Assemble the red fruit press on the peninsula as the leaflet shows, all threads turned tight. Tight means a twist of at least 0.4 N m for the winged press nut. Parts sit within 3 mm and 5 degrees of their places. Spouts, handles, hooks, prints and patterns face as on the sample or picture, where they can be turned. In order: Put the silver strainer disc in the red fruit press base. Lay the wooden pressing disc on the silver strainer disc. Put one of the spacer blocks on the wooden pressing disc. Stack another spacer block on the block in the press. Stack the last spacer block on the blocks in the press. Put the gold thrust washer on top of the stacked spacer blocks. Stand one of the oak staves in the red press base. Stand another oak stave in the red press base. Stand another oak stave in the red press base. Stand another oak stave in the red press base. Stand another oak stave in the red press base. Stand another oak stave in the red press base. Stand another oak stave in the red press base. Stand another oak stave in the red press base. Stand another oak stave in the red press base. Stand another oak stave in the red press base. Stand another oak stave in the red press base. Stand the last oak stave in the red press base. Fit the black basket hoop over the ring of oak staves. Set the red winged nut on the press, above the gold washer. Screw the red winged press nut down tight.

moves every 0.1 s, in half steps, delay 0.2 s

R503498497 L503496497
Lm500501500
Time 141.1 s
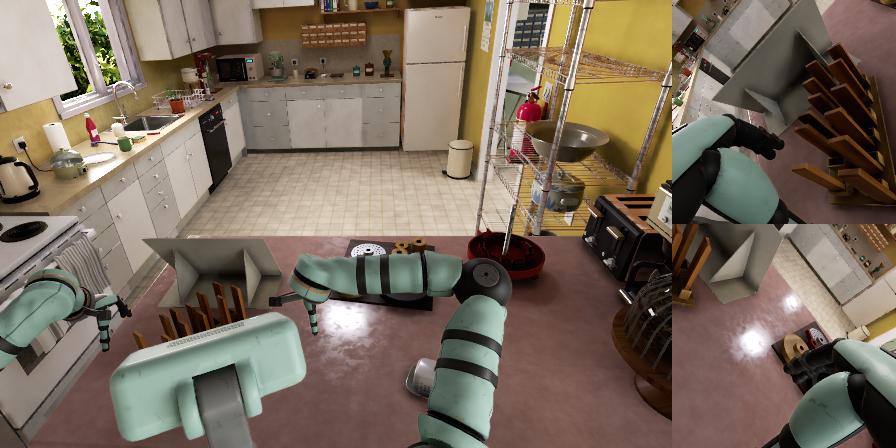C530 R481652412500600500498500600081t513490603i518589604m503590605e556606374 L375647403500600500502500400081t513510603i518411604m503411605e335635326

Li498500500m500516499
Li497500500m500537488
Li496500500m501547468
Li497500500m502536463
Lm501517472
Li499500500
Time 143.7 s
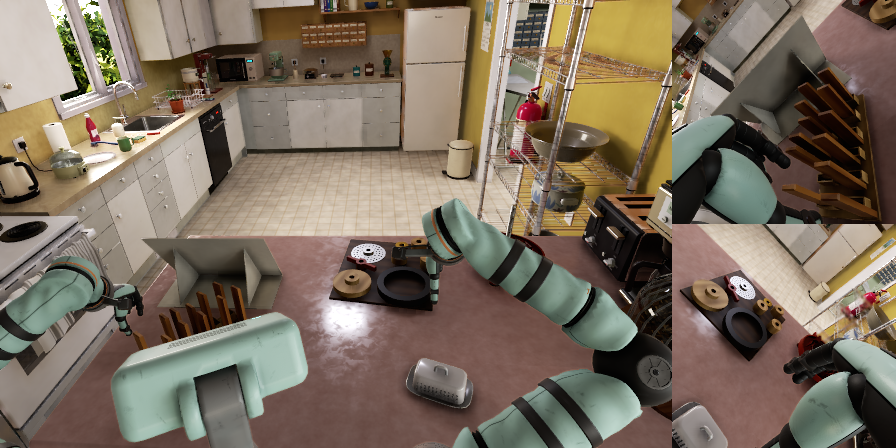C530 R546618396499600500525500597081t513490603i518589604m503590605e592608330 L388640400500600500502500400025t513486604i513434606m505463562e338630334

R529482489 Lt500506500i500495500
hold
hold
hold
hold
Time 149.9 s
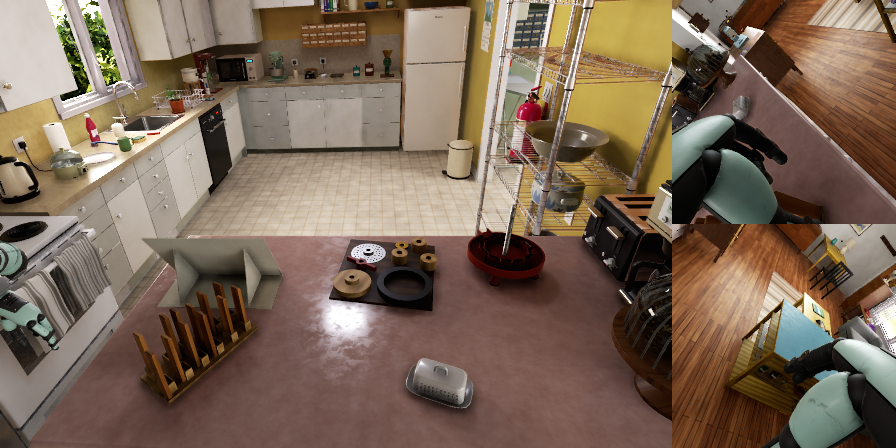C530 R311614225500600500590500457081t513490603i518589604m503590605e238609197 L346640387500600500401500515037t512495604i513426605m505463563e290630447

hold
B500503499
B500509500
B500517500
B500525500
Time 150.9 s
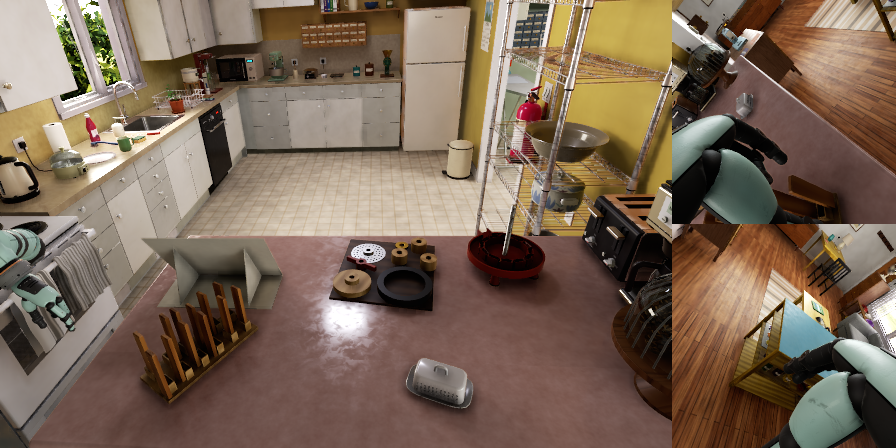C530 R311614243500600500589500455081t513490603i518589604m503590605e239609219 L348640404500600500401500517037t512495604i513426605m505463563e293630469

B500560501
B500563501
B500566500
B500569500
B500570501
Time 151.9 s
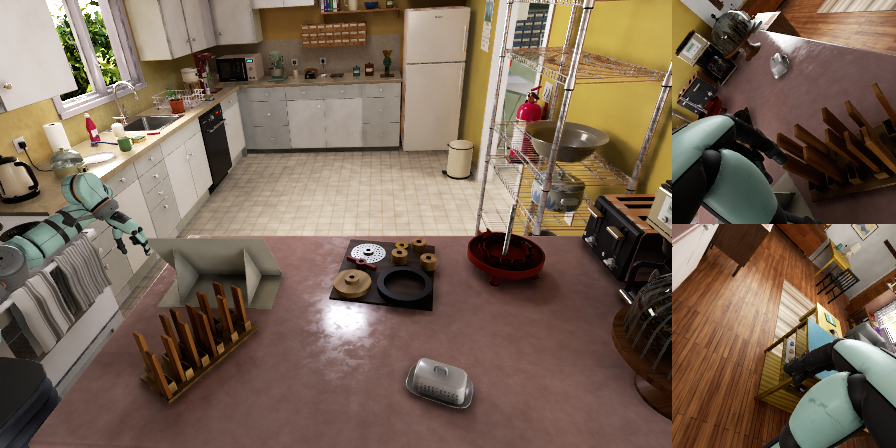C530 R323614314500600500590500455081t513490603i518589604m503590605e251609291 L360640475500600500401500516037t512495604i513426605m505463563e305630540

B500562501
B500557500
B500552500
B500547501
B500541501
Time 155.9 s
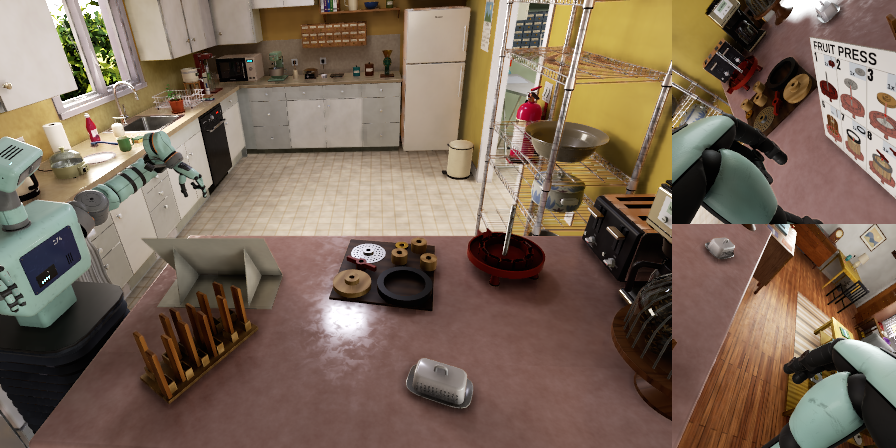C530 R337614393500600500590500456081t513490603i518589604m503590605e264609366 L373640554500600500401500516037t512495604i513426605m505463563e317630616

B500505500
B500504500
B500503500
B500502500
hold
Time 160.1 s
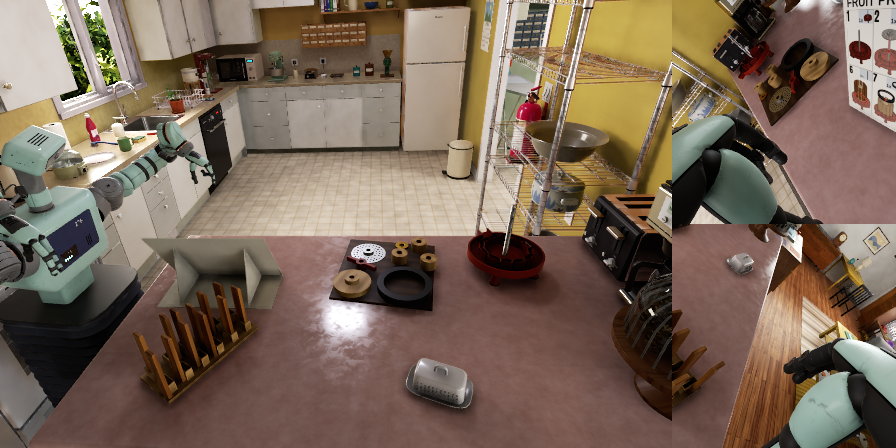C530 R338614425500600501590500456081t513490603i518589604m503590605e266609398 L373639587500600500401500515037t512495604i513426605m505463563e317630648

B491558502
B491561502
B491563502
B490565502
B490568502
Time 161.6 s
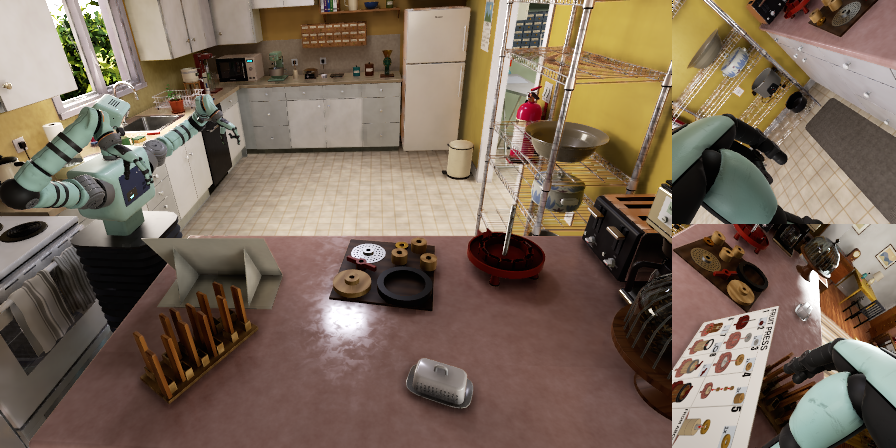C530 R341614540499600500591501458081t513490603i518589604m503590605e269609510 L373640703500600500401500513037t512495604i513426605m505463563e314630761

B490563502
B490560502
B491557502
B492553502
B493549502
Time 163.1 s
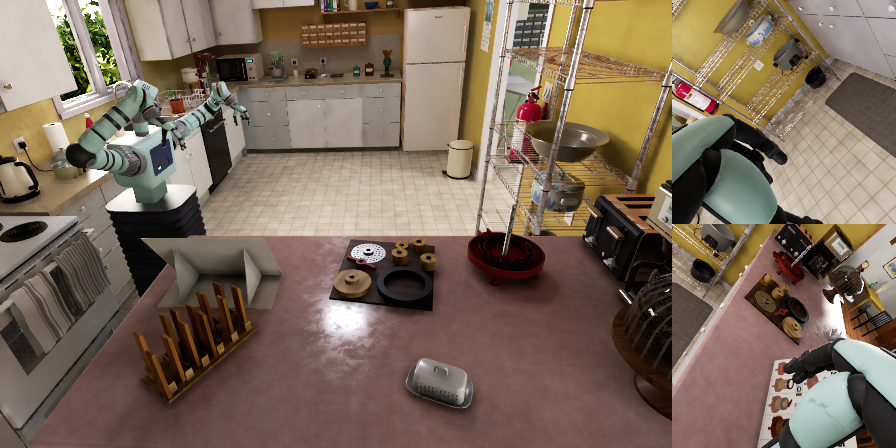C530 R340614612500600500592500460081t513490603i518589604m503590605e269609581 L369640775500600500401500511037t512495604i513426605m505463563e311630833

B502503496
B506506493
B509509490
B512513486
B515516482
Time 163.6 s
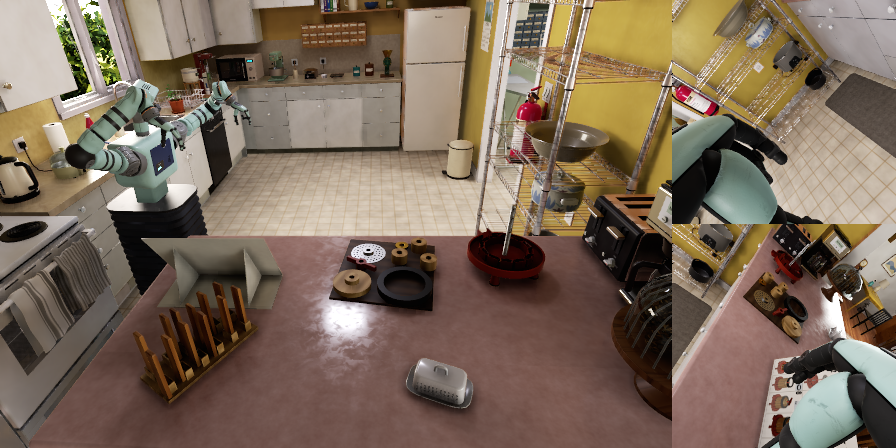C530 R340614611500600501591500458081t513490603i518589604m503590605e269609583 L372639774500600500401500513037t512495604i513426605m505463563e315630834

B518519479
B521522476
B523524472
B526527469
B529530466
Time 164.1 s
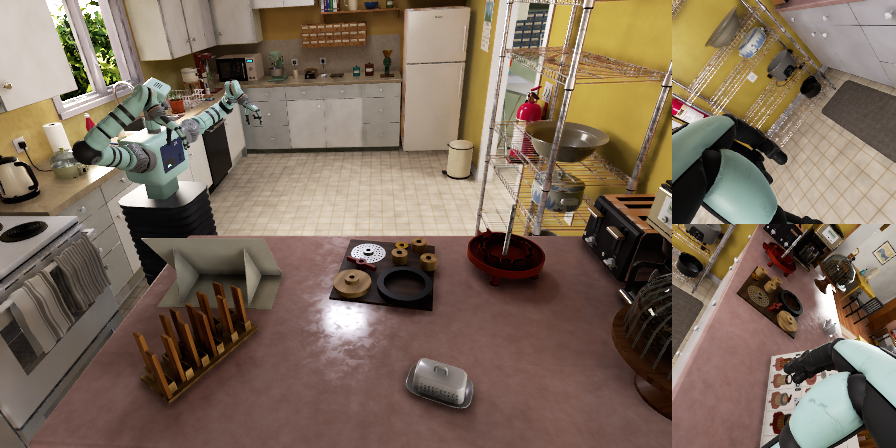C530 R344614615500600500587500450081t513490603i518589604m503590605e270609592 L390640774500600500402500522037t512495604i513426605m505463563e338630838

B532532463
B534535461
B538538460
B540540457
B541541453
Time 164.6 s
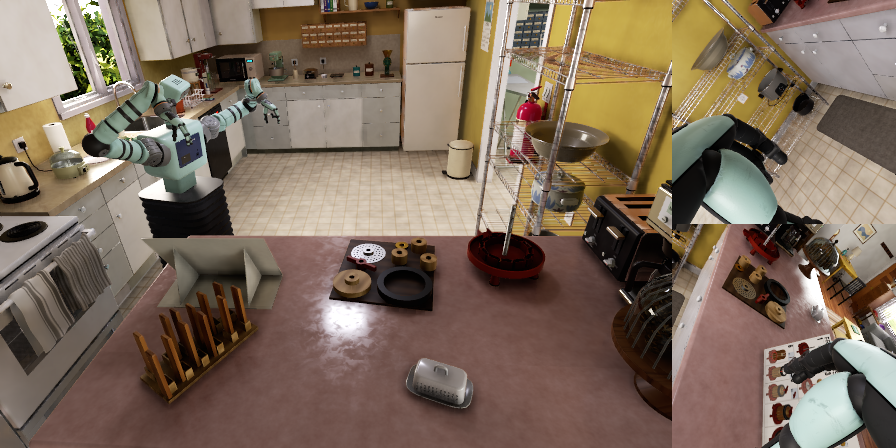C530 R347612622501600499579499438081t513490603i518589604m503590605e273609607 L416639773501600499407501536037t512495604i513426605m505463563e378630840

B543542450
B545543448
B545545446
L497496500 B546547445
B548548444
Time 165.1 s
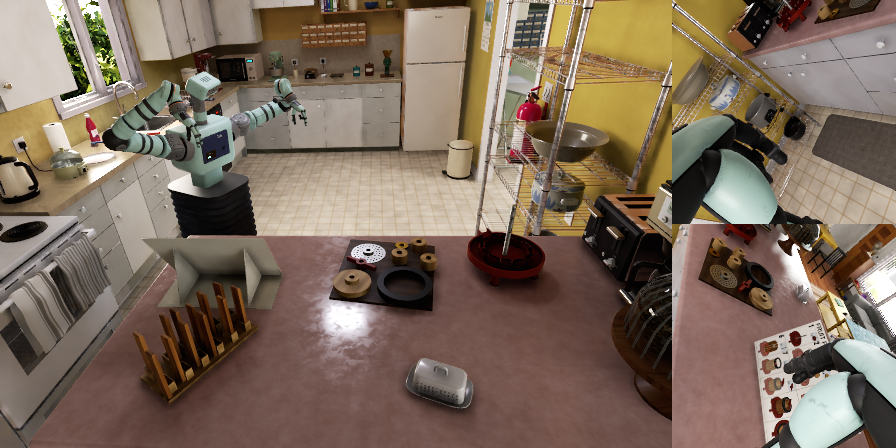C530 R358614623500600500565500424081t513490603i518589604m503590605e281610626 L455639758500600500415500553037t512495604i513426605m505463563e430630832

B549549443
L507502485 B551550442
B552551441
B553551440
B553552440
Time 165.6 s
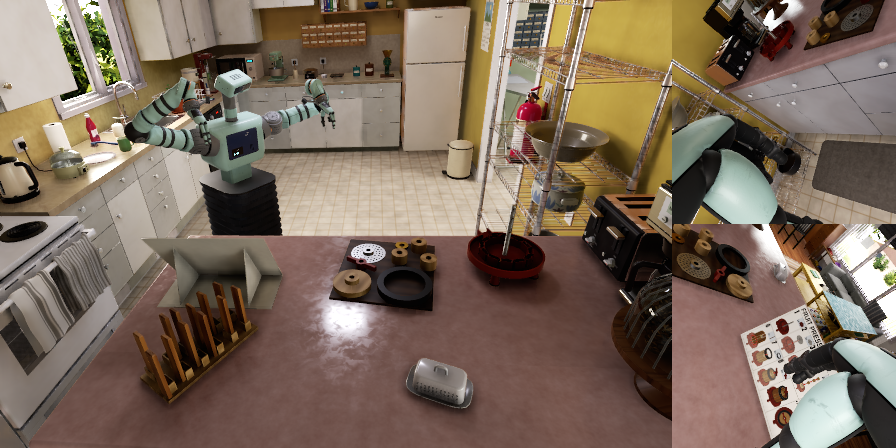C530 R369614626500600500547500412081t513490603i518589604m503590605e294610645 L493640736500600500429500571037t512495604i513426605m505463563e485631813

B553552440
L499498493 B553552440
B552551440
B552551440
L496498490 B552551441
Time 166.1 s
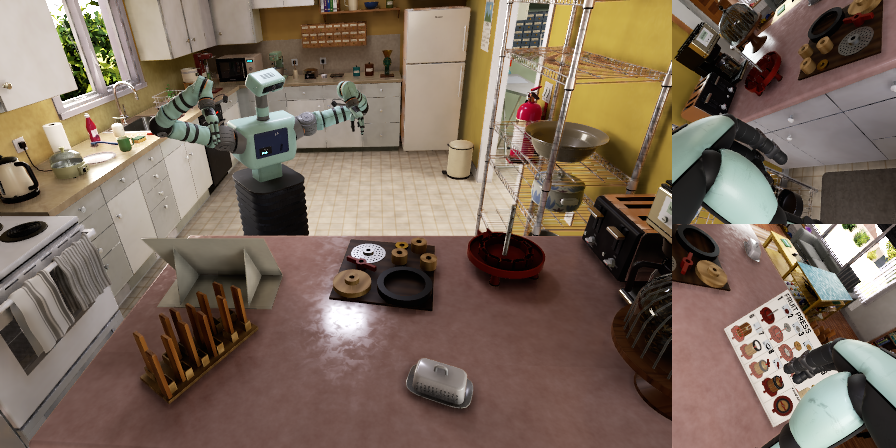C530 R380613626500600500525500403081t513490603i518589604m503590605e312610662 L527639704500600500448500585037t512495604i513426605m505463563e537631781

B551550442
B550549443
B550547442
B549546444
B546546447
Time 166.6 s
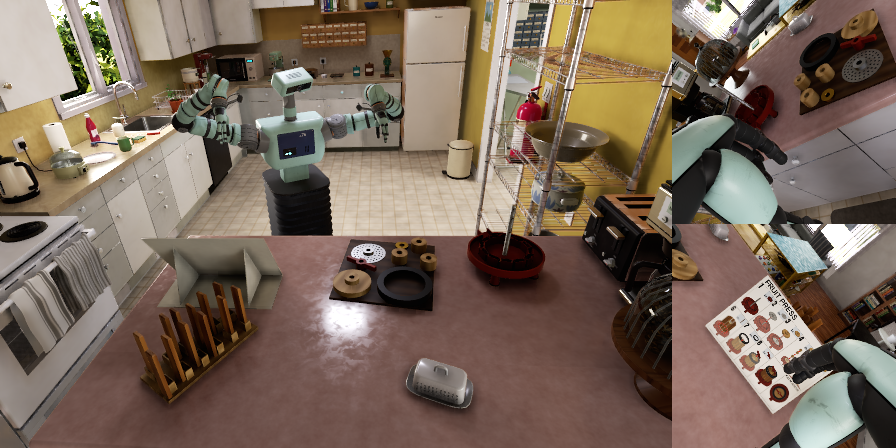C530 R388613625501600499503499400081t513490603i518589604m503590605e334609672 L548638668501600499468501595037t512495604i513426605m505463563e579631739

B544545449
L503500497 B542543452
B540541454
B538538456
B536536458
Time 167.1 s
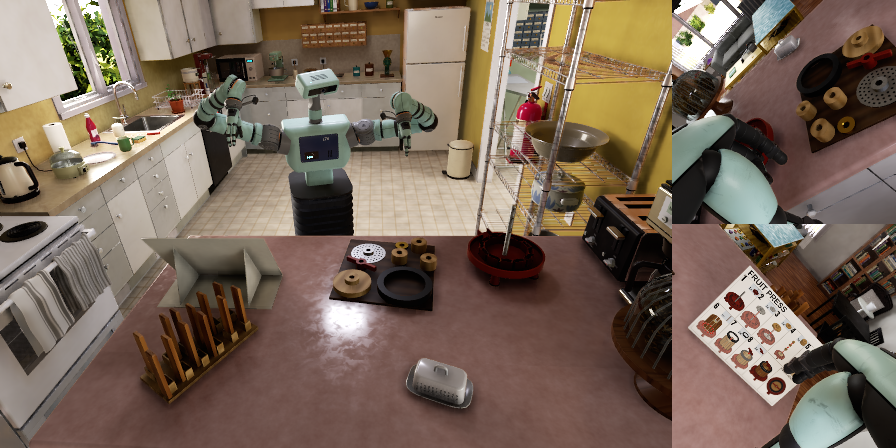C530 R401613618500600500483500401081t513490603i518589604m503590605e354608677 L566640630500600500487500599037t512495604i513426605m505463563e607632696

B534535460
B532533463
B529530466
B526527469
B523524472
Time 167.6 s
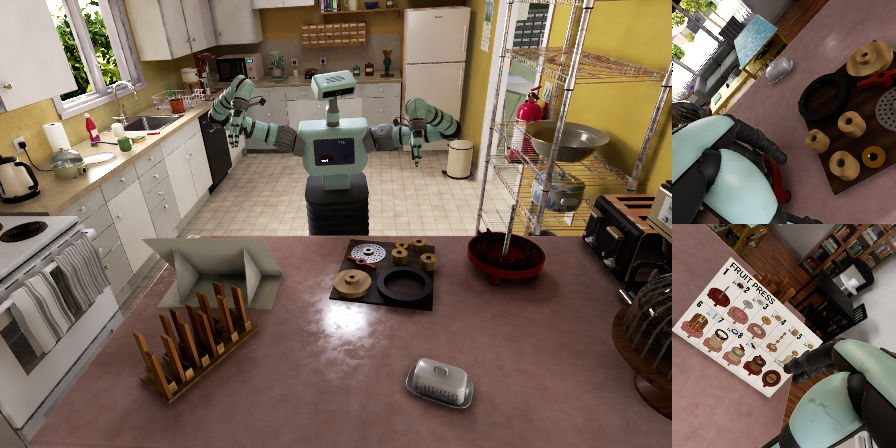C530 R406613613500600500469500405081t513490603i518589604m503590605e369608678 L571640600500600500502500600037t512495604i513426605m505463563e622632660

B521521476
B518519479
B515516482
B512513485
B509510489
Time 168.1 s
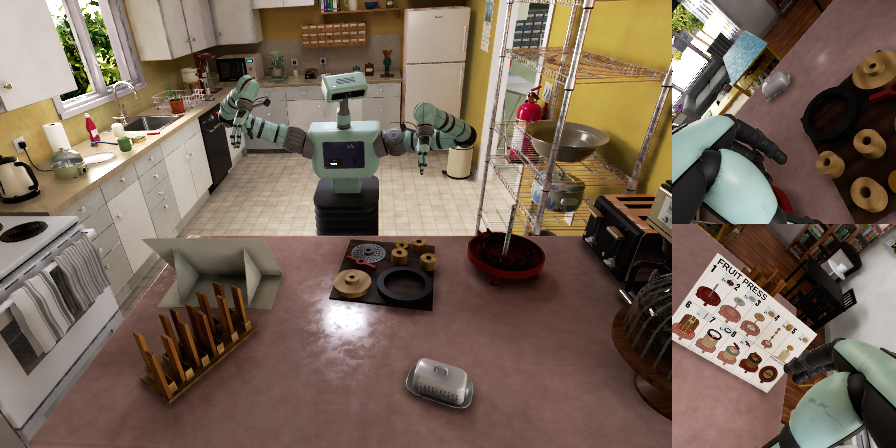C530 R409613611500600500460500408081t513490603i518589604m503590605e378608679 L572639583500600500511500599037t512495604i513426605m505463563e628632637

B506507493
B503503496
hold
hold
hold
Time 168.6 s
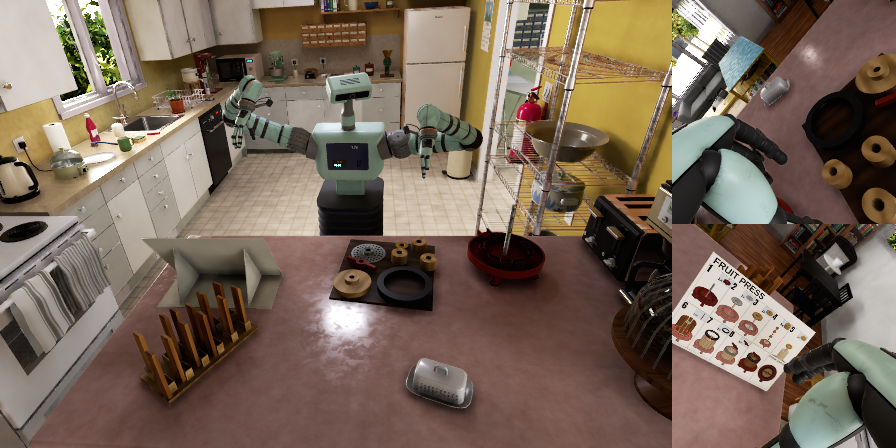C530 R410613610500600500458500409081t513490603i518589604m503590605e381608679 L572639578500600500513500599037t512495604i513426605m505463563e630632631

hold
hold
hold
hold
hold
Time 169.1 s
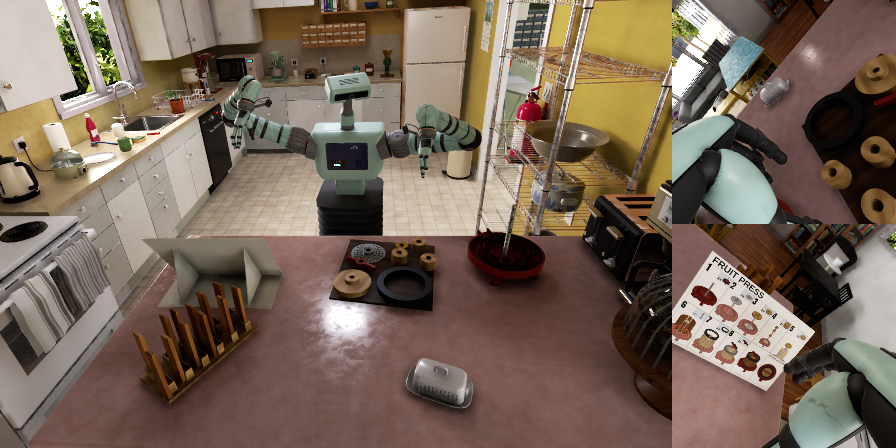C530 R409613610500600500458500409081t513490603i518589604m503590605e381608679 L572639578500600500513500599037t512495604i513426605m505463563e630632631

hold
R499504496 L487518493501502504500
L479536487503504509500
L471556484503506511500
L462572481502506517500
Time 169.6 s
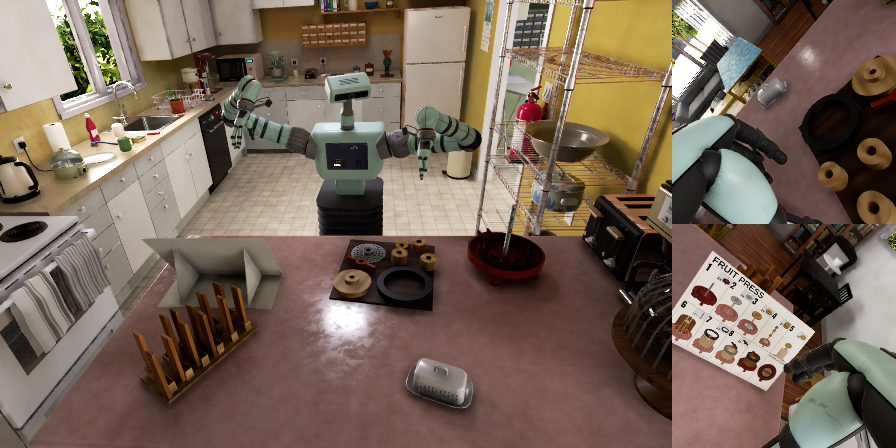C530 R409614610500600500458500409081t513490603i518589604m503590605e381608679 L569643577497600501515500599037t512495604i513426605m505463563e630635630

L458582479505508520500e508550509
L455584479505508520500e504562504
L455586479504508521500e501570507
L454586481504508521500e498574510
L454586481505508520500e494576511
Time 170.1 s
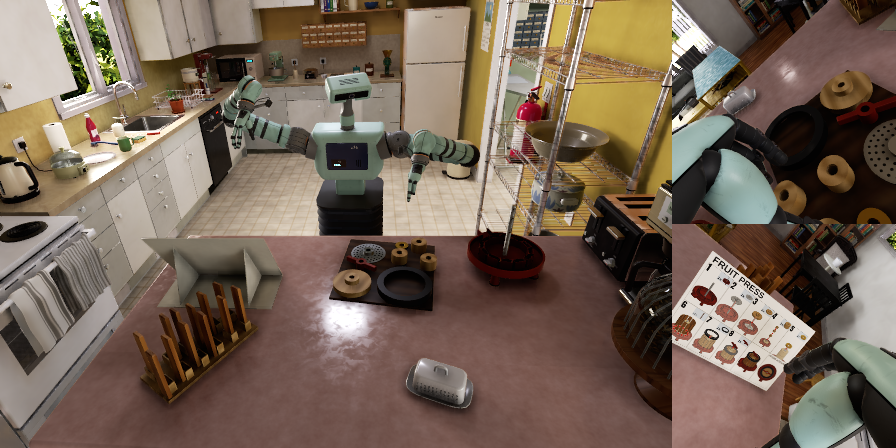C530 R409614610500600500458500409081t513490603i518589604m503590605e381608679 L557665573480598505523499597037t512495604i513426605m505463563e628653626

L452586479505508520500e487576512
L451586478505508520500e483578514
L448582478505508520500e476574512
L443574475505508520500e469568508
L441562473505506517500e466556505
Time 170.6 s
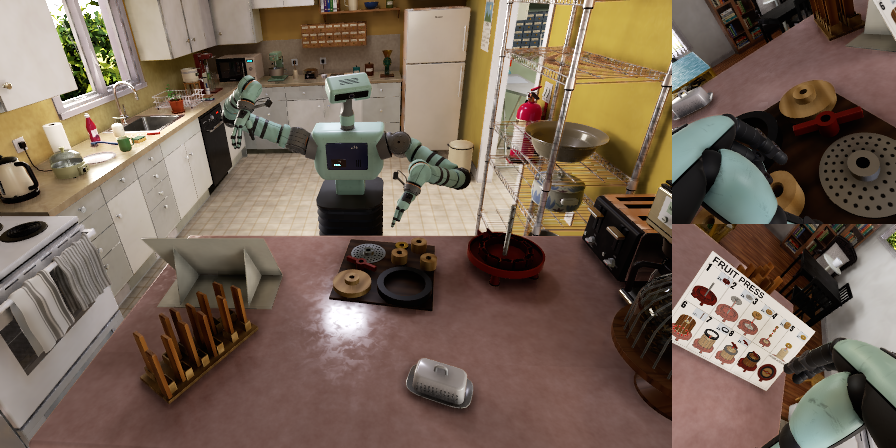C530 R409614610500600500458500409081t513490603i518589604m503590605e381608679 L543688568463592513531499595037t512495604i513426605m505463563e619677625

L450546479505506514500
L464530482504504510500
L480518488
L494508494499500501500
hold
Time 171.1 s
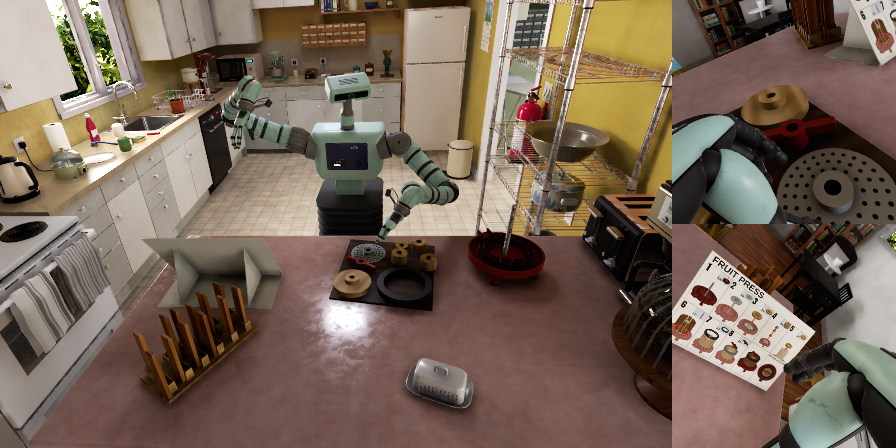C530 R409614610500600500458500409081t513490603i518589604m503590605e381608679 L532698564454587519535499594037t512495604i513426605m505463563e610687623

L502502496
hold
hold
L502504493
L502506490
L500508489
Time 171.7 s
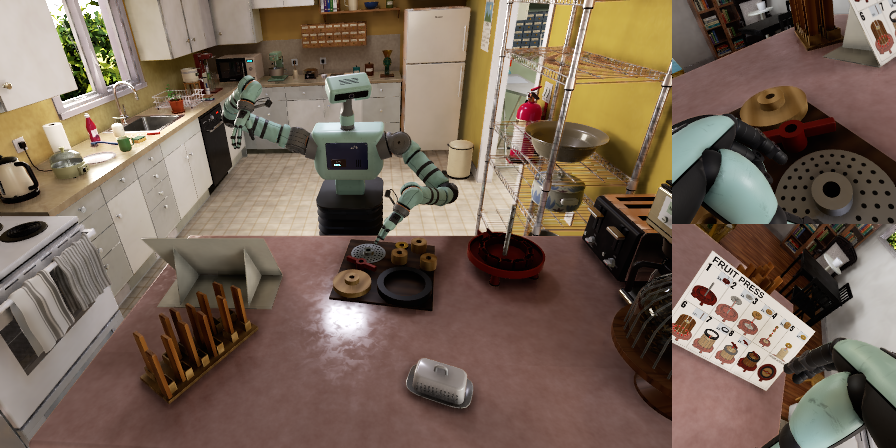C530 R409614610500600500458500409081t513490603i518589604m503590605e381608679 L532698564454587518535500594037t512495604i513426605m505463563e610687623

L500506492
hold
hold
L492514497
L480528497t500499500i500501500
L472540497
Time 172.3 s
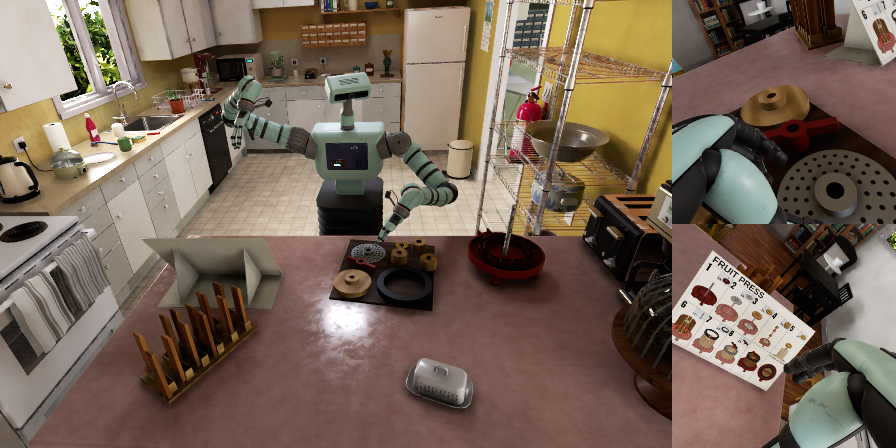C530 R409614610500600500458500409081t513490603i518589604m503590605e381608679 L531699563454587518535500594037t512495604i513426605m505463563e609688623

L469546499t500497500i500503500
L473542501t500495500i500504500
L479536501t501488500i501511500m500500498
L484532501t500498500i500502500m500500499
L487528501t501489499i501511499m500500498
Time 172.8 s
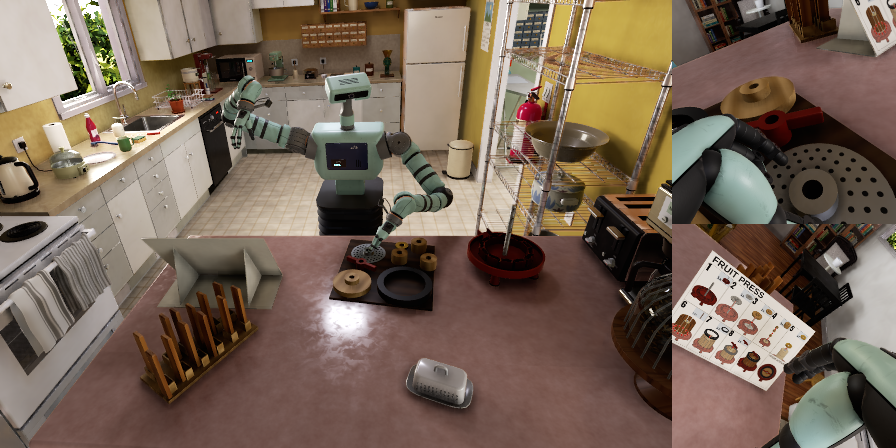C530 R409614610500600500458500409081t513490603i518589604m503590605e381608679 L524709564454587518535500594032t513491604i513430605m505463563e603694623

L493518498t499504500i499497500m500500501
Lt500504500
Li499495500
Lt499504500i499496500
Lt500498500i500502500
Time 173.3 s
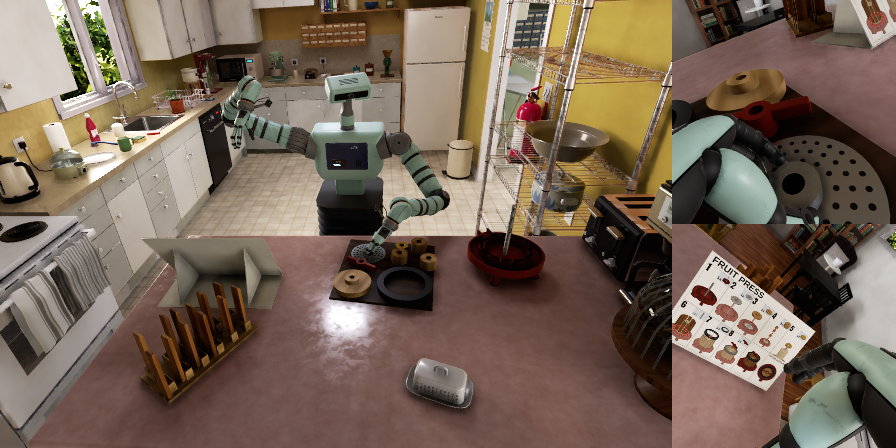C530 R409614610500600500458500409081t513490603i518589604m503590605e381608679 L522713565454587518535500594027t513488604i513434605m505463562e602696624

Lt500495500i500505500
hold
Lt500495500i500505500
Lt500496500i500505500
Lt500501500i500505500
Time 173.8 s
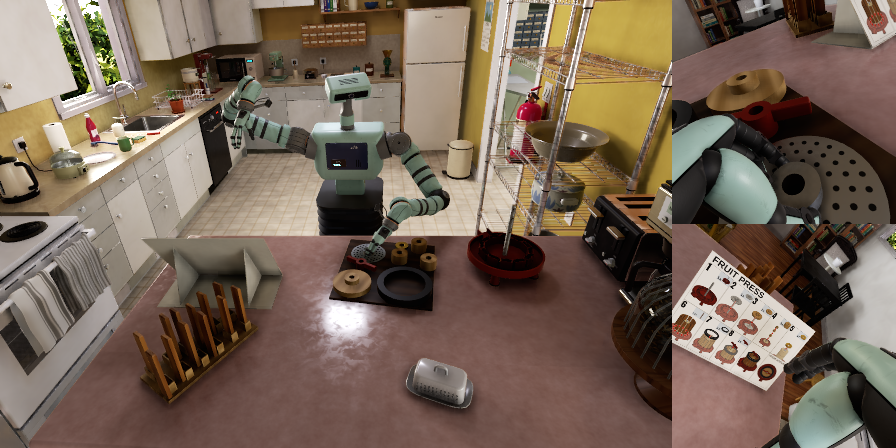C530 R409614610500600500458500409081t513490603i518589604m503590605e381608679 L522713565453587518535500594023t513486604i513436606m505463562e602696624

Lt499497499i500504499
Lt500490498i501510498m500500498
Lt501483497i502515497m500500497
Lt501483497i502515497
Lt501485497i501513497m500500497
Lt500491499i500508499m500500497
Lt500493499i500507499
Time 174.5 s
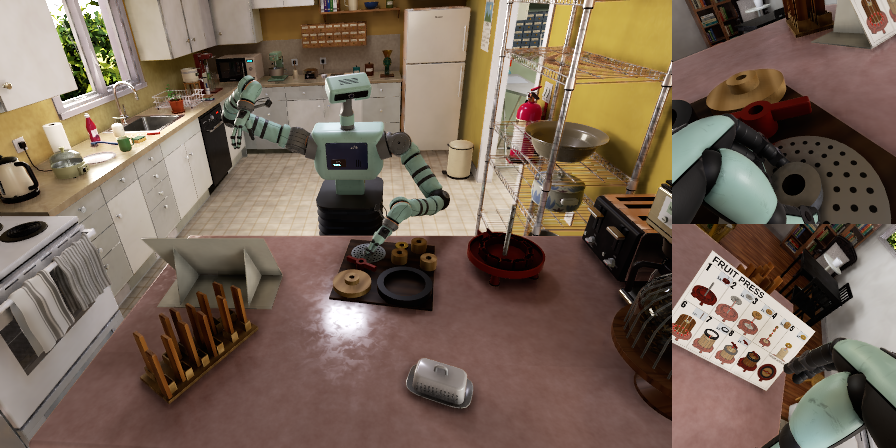C530 R409614610500600500458500409081t513490603i518589604m503590605e381608679 L522713565454587518535500594021t513484604i513438605m505463560e602696624

Lm500500497
Lt501491499i501509499
L502502496t500492499i500507499m500500498
L502486496500494500500i500508499m500500498
L502462496500486500500i500507499m500499498e515494505
L513438493500478500500t501491499i501509499
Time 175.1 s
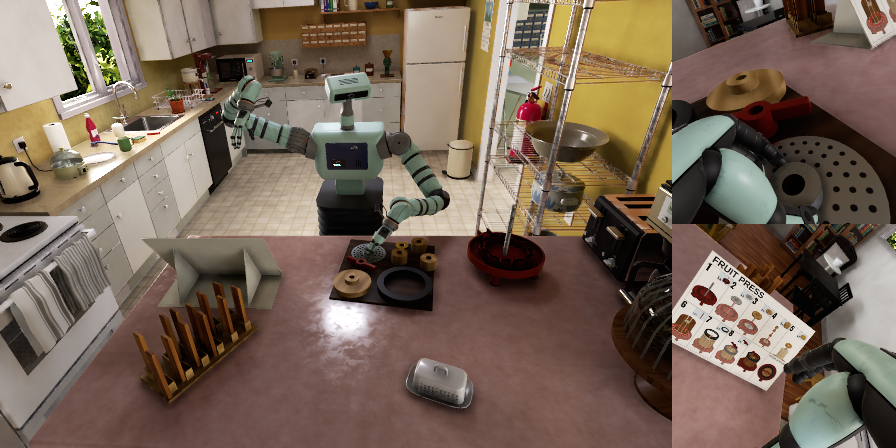C530 R409614610500600500458500409081t513490603i518589604m503590605e381608679 L522712565453587518535500594022t513485604i513437605m505463555e602695624

L528426492500472500500t500491498i501508498
L553432486500468500500t500502501i500497501m500501509
L565450482500472500500t499504501
L541478485501486501500
Lm500500502
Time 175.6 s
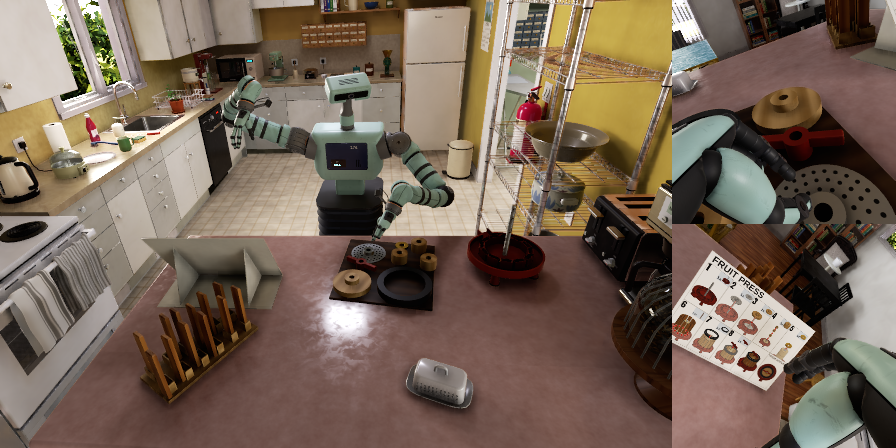C530 R409614610500600500458500409081t513490603i518589604m503590605e381608679 L530695563450587505511500599009t513476603i513445605m505464557e609688622

Lm500500501
hold
R499504496 L497508497500502500500t500502501i500498500
L493516498500508500500t500502500
L490522498500512500500t500504500i500496500
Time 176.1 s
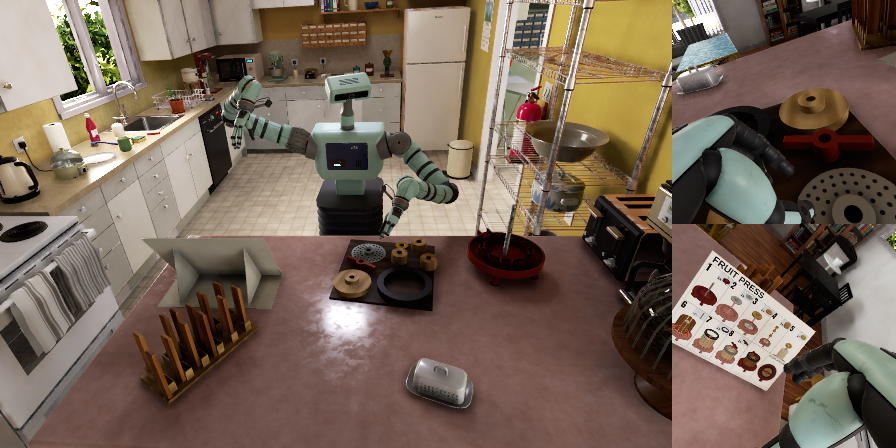C530 R409614610500600500458500409081t513490603i518589604m503590605e381608679 L533693562450586504508500600015t513480604i513441606m505464562e610687623

L487526498500512500500
L486526497500514500500t500504500i500496500
L486526497500514500500t500504500i500497500
L489526497500512500500t500504500i500496500
L487526498500512500500t501504500i500496500
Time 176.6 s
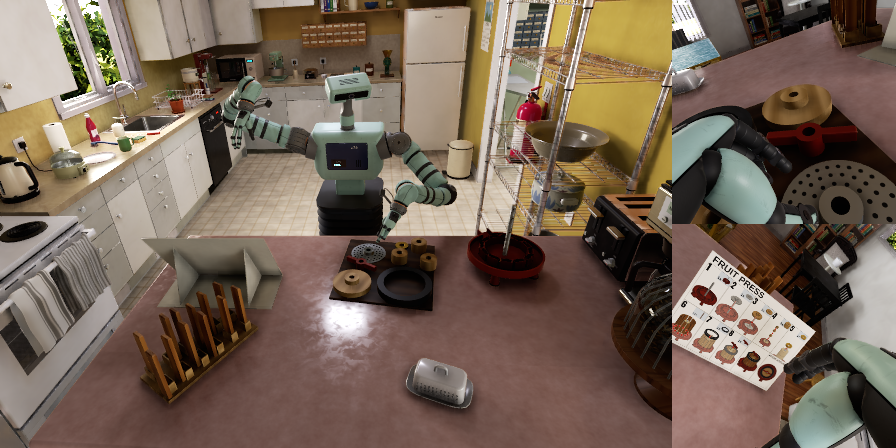C530 R409614610500600500458500409081t513490603i518589604m503590605e381608679 L530698563451587510519500598022t512485604i513436606m505464563e607690623

L487526498500514500500t501504500i500496500
L486526500500514500500t500505500i500496500
L484532498500512500500
L482538501500510500500
L480542502500508500500t500499500i500501500
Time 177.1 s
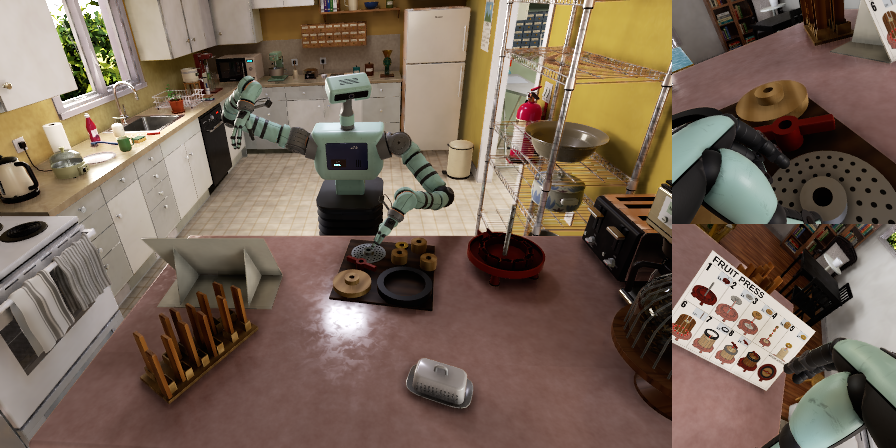C530 R409614610500600500458500409081t513490603i518589604m503590605e381608679 L526705563453587515531500595031t513491604i513430606m505464563e605693623

L482538501
L487528501
hold
hold
hold
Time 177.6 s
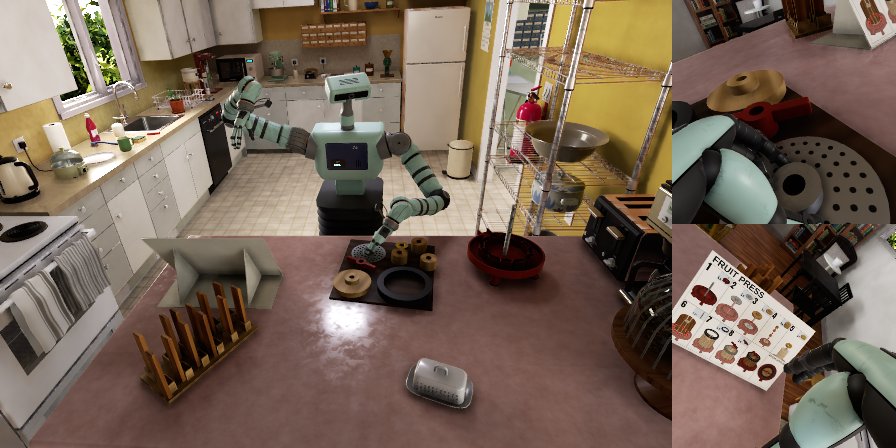C530 R409614610500600500458500409081t513490603i518589604m503590605e381608679 L522713565453587518536500593031t513491604i513431606m505464563e602696625

Lt500497500i500502500
Lt500495500i500507500
Li500510500
Li500505500
Lt499496500i500501500
L500506497t499496500
hold
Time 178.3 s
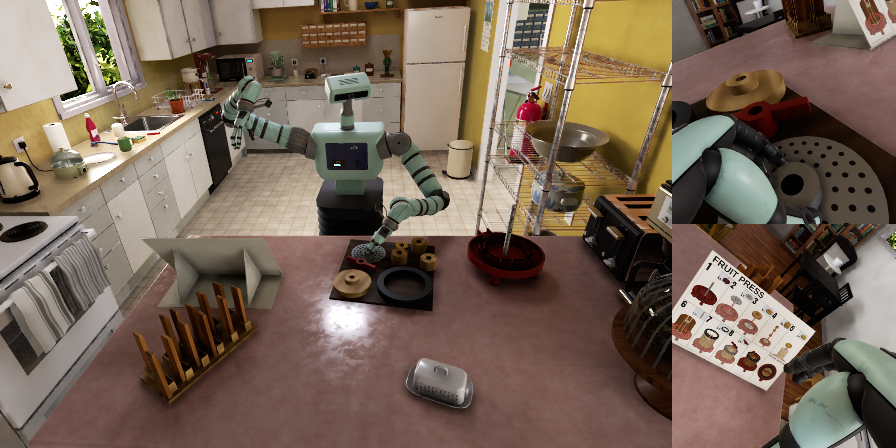C530 R409614610500600500458500409081t513490603i518589604m503590605e381608679 L522713565453587517536500593024t513486605i513436606m505464563e602696625

Li500506499
Lt500489498i501515497m500500498
Lt501480495i502523494m500500497
Lt501477494i503525493
Lt501477494m500500497
Lm500500497
hold
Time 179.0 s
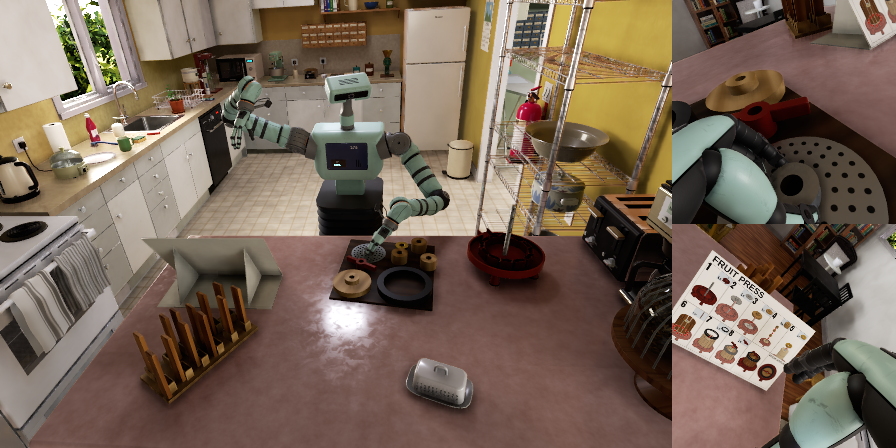C530 R409614610500600500458500409081t513490603i518589604m503590605e381608679 L522713565453587517536500593020t514483604i512438605m505464559e602696625

Li503524493m500500497
hold
L500500497
L502492496m500500498
L502484496t501480495i504521494m500500498
L502476496t502479494i504522494
L502474496m500499499e513490502
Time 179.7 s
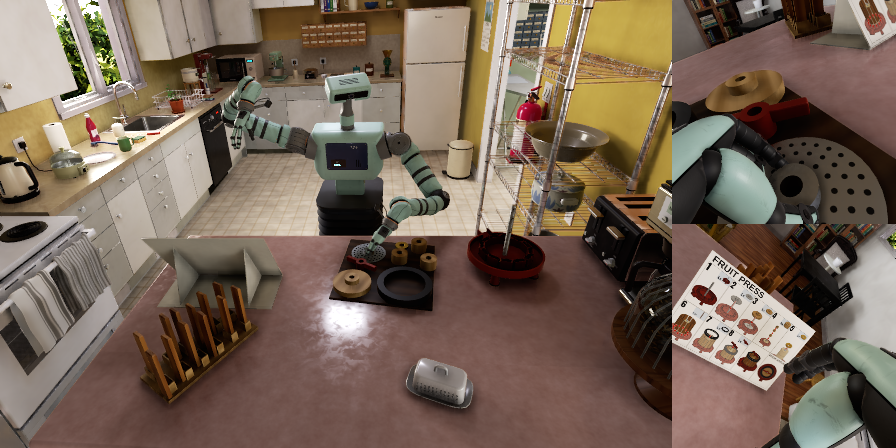C530 R409614610500600500458500409081t513490603i518589604m503590605e381608679 L522712565453587518536500593020t512484605i512438605m505464555e602695624

L502472496m500499499
L500482497
Lt503478494i502523493
hold
hold
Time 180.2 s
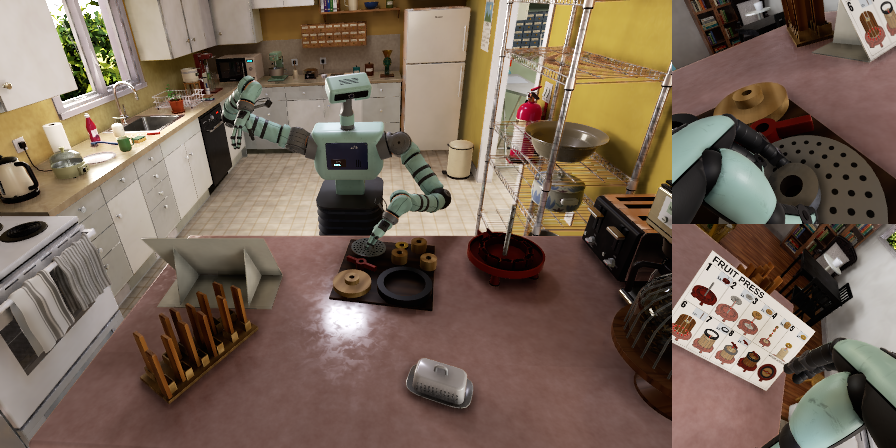C530 R409614610500600500458500409081t513490603i518589604m503590605e381608679 L522706565453587518536500593021t512484604i513438605m505463553e602693622

L503480494500492500500
L511458495500484500500
L537446490500476500500t503479495i504522494
L565444482500470500500
L584446478501466499500t503480495i504521495e560462523
